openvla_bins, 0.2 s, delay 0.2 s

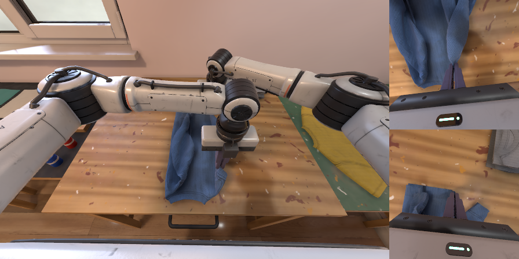R 76 -102 655, 1 36 93, 100 1 -1, 3. L 82 112 455, 0 64 77, 100 1 -1, 4. Base. Camera 1306, 0 -63 -77

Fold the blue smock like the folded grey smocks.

122 129 130 128 128 128 7 117 130 131 128 128 128 13 128 128 128
